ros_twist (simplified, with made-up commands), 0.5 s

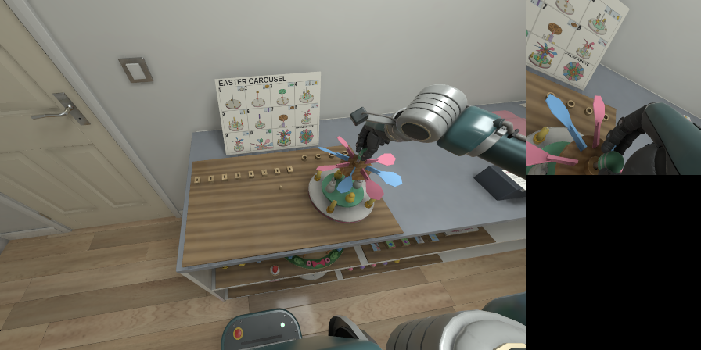R 466 -352 230, 0 -1 -100, 95 -30 0, 17, tips 15 31 124, 24 61 125, 5 66 125, -10 43 56, -22 42 50. Base. Camera 127 -17 618, 61 -9 -78, -15 -99 0

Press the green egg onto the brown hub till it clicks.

twist: {linear: {x: 0.000, y: 0.001, z: -0.004}, angular: {x: 0.00, y: 0.00, z: 0.00}}
gripper: {position: 0.002}
thumb: {thumb_x: 0.000, thumb_y: 0.000, thumb_z: 0.000}
index: {index_x: 0.000, index_y: 0.000, index_z: 0.000}
middle: {middle_x: 0.000, middle_y: 0.000, middle_z: 0.000}
ring: {ring_x: 0.000, ring_y: 0.000, ring_z: 0.000}
little: {little_x: 0.000, little_y: 0.000, little_z: 0.000}
cmd_vel: {linear: {x: 0.000, y: 0.000}, angular: {z: 0.000}}
